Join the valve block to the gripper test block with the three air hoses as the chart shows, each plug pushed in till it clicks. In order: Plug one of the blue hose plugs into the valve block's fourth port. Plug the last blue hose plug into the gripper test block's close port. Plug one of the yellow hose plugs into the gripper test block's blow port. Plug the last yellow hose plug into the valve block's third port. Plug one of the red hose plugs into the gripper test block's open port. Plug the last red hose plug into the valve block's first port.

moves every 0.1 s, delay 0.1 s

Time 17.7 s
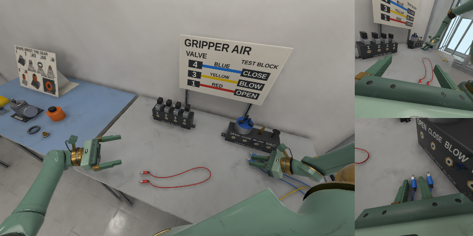C547 R591662331438563546560500580027e625556291 L444626326596507528528501404110e414600245

hold
hold
hold
hold
hold
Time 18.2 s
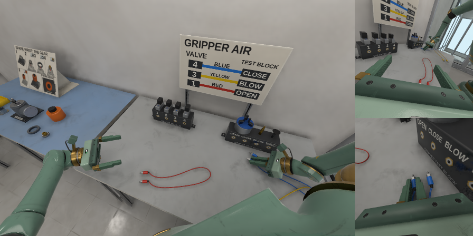C547 R591662331438563546560500580011e625556291 L444626326596507528528501404110e414600245

R498489500
R495478502501502500500
R486472506501508500500
R477471510501513501500
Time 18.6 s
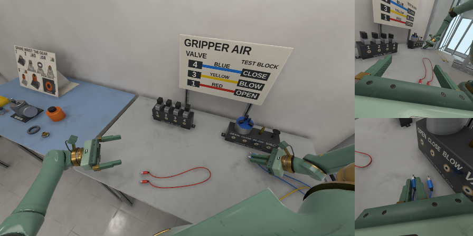C547 R588654332441563550564499577011e628550287 L444626326596508528528501404110e413600245

R468476513500516501500
R463483514500516501500
R461489515500516500500
R461493515500517500500
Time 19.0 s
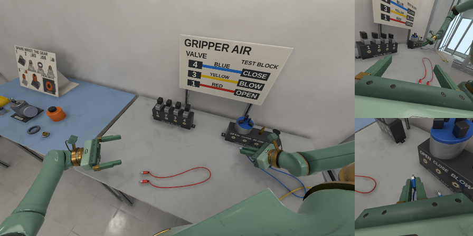C547 R573646338454562563580500559011e629548287 L444626326596507528528501404110e414600245

R459497515500517500500
R458500516500518500500
R458501516500519499500
R458502516500519499500
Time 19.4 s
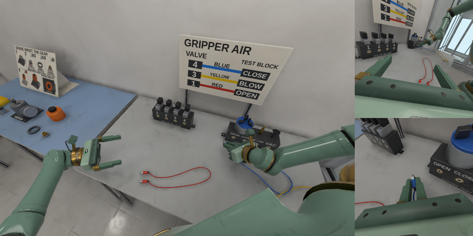C547 R557646344469562571592501540011e623555295 L444626326596508528528501404110e414600245

R457503515500519500500
R457503515501519500500
R457503516501519499500
R457503516500519500500
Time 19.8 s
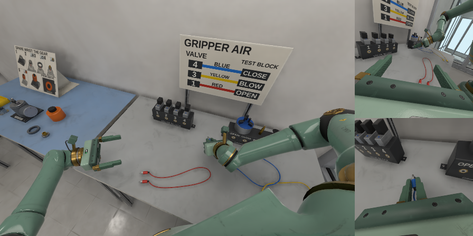C547 R536647351492563578599500510011e601573310 L444626326596508528528501404110e414600245

R457503517500520500500
R458503517501520500500
R459503518501519500500
R462504520501518501500
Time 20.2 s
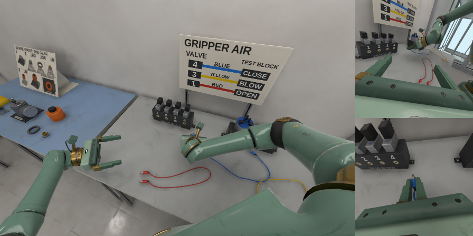C547 R520649358512563577599499485011e583583313 L444626326596508528528501404110e414600244

R468505521501515501500
R475505521500511500500
R485504521500507500500
R494504519501503501500
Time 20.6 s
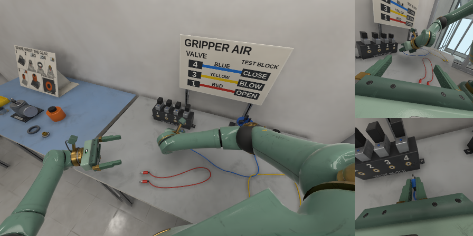C547 R506652367528563572594499465011e557589314 L444626326596508528528501404110e414600244

R499503514
R501501506
hold
hold
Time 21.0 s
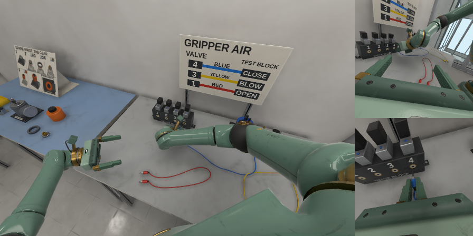C547 R506652371527563573594500465011e555589314 L444626326596508528528501404110e414600244

hold
hold
hold
hold
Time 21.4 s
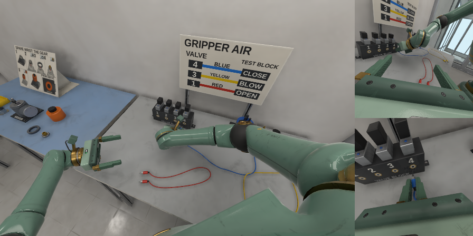C547 R506652371527563573594500465011e555589314 L444626326596507528528501404110e414600245

hold
R504500505497500501500
R508501509495499502500e507491508
R508500511
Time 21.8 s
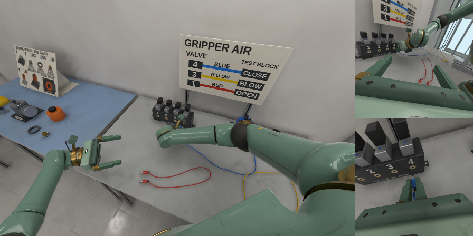C547 R507653373526566571594500465011e557587316 L444626326596507528528501404110e414600245

R506499511
R504499509
R503499507
R502499506
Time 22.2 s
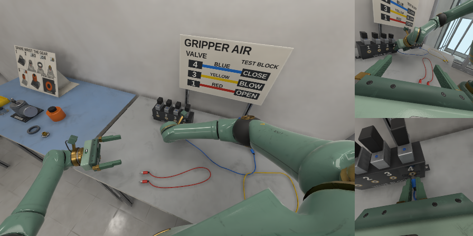C547 R509653377526566570594500466011e557585317 L444626326596507528528501404110e414600245

R503500507
R504500508500500500500
R504500509
R505500510
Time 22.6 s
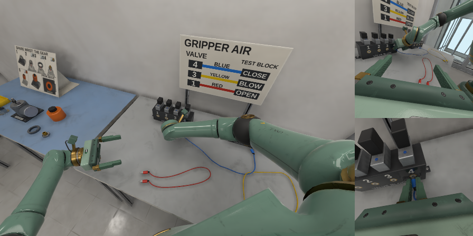C546 R510653379526567570594500466011e557585318 L444626326596507528528501404110e414601245

R505500511
hold
hold
hold
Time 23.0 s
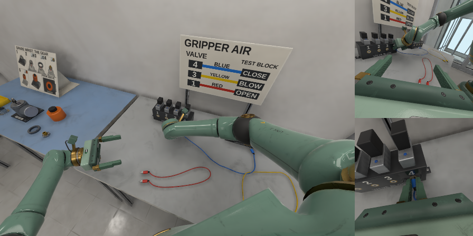C546 R510653380525567569594500466011e557584318 L444626326596507528528501404110e414601245

hold
R502500503
R500500499
hold
hold
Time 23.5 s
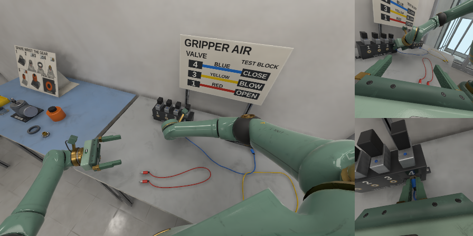C547 R510653379526566570594500466011e557585317 L444626326596507528528501404110e414600244

hold
hold
R500500499500500500515
hold
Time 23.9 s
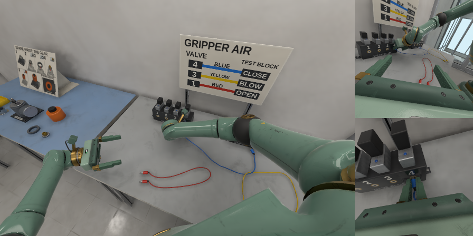C547 R510653379526566570594500466011e557585317 L444626326596507528528501404110e414600244

R500499499
hold
hold
R500498499
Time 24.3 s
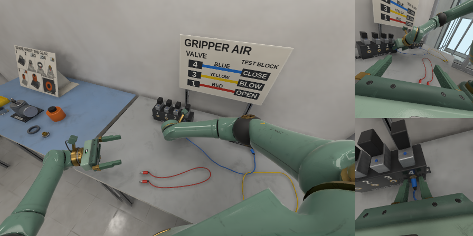C547 R510653379526566570594500466026e557585317 L444626326596507528528501404110e414600245

R500496497
R499490490
R500484483500499500500
R506481477500494500500
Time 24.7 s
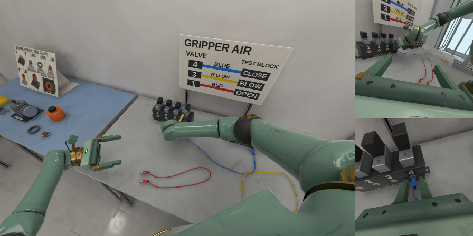C547 R510649376525566570594500466026e561585317 L444626326596507528528501404110e414600244

R515480475501489499500
R524484475502485499500
R531490477503483500500
R535495480503482500500
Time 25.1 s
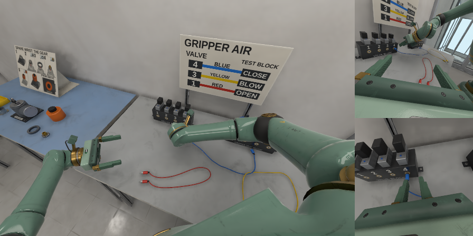C547 R517642366512565575599500484026e581581316 L444626326596507528528501404110e414600245

R536498482502482499500
R536501484502483499500e547474488
R535502486502484500500
R530502489502486500500
